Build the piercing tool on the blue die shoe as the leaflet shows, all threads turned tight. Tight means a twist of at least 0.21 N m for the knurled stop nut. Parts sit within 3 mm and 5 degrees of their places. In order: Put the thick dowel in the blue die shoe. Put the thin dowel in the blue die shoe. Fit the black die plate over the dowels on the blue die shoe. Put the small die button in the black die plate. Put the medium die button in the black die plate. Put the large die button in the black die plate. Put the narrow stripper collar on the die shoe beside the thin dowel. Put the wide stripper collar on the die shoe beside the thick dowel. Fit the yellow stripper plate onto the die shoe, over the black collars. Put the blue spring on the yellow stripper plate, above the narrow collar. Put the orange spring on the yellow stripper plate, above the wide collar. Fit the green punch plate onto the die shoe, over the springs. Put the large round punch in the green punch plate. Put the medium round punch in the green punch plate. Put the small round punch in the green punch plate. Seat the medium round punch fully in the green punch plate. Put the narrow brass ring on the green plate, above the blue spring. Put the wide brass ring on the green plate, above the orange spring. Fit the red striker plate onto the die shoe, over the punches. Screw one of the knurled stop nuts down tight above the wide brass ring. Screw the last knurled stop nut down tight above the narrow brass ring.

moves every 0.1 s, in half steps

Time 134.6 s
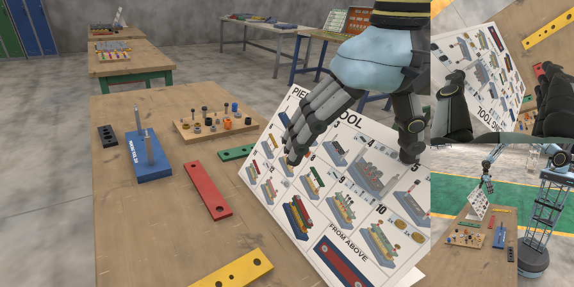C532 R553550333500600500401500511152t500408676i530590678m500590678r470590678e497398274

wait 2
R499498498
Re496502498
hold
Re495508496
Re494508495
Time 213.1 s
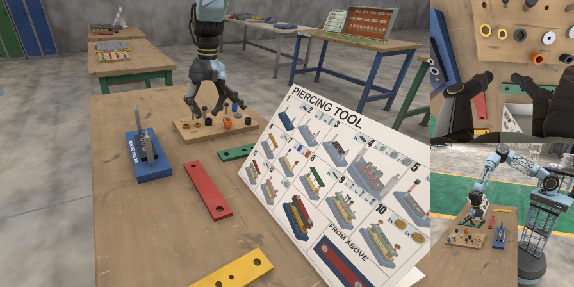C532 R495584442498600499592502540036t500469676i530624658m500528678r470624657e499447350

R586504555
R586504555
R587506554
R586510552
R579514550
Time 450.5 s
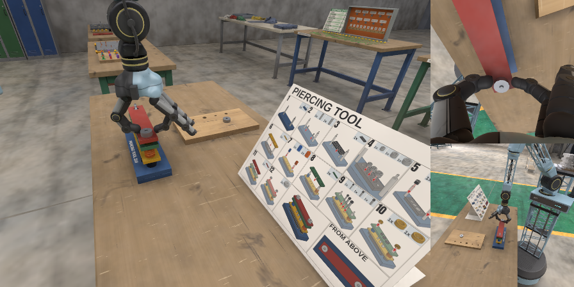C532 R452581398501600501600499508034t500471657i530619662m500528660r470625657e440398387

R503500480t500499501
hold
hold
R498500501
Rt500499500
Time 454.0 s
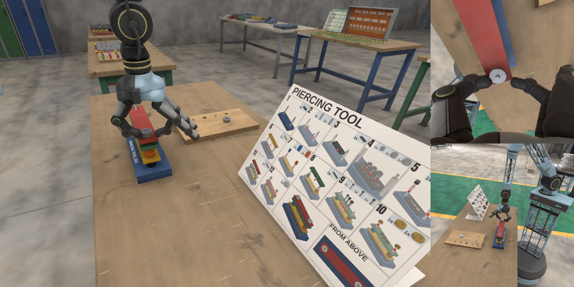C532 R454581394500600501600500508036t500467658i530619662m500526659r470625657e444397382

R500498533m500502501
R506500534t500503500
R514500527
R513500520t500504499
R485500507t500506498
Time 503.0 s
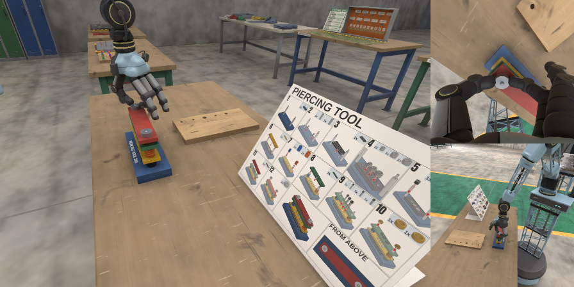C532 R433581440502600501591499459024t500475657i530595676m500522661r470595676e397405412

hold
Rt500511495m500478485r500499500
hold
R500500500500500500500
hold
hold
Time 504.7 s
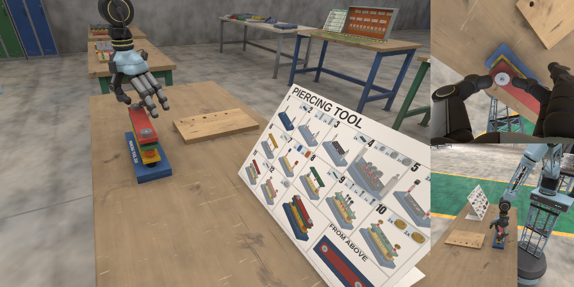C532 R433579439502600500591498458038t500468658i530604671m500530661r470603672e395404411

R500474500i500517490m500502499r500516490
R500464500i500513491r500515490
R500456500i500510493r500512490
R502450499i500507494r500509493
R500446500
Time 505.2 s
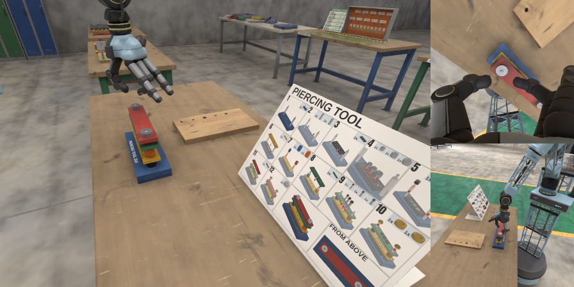C532 R433567439502600500591498458041t500467658i530623659m500531660r470621660e389397405

R500452500i500502498r500505496
R500460500r500503497
R500470500i500501499
R500478500r500502498
hold
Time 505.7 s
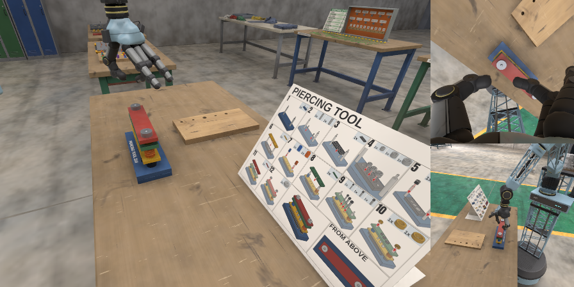C532 R433558439502600500591498458041t500467658i530624657m500531660r470622659e385391399

R500496500
hold
hold
hold
hold
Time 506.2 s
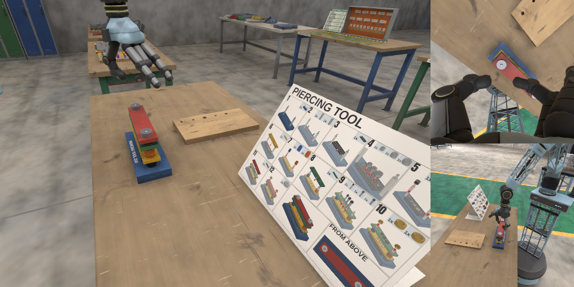C532 R433558439502600500591498459041t500467658i530624657m500531660r470623659e384391399

hold
hold
hold
hold
hold
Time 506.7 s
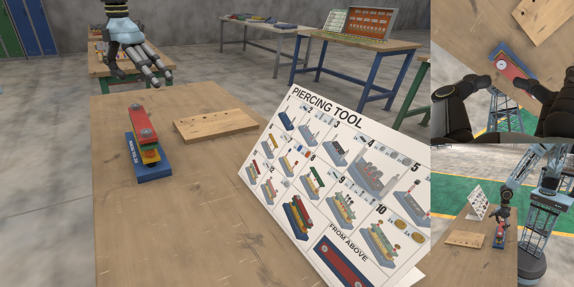C532 R433558439502600500591498459041t500467658i530624657m500531660r470623659e384391399

done
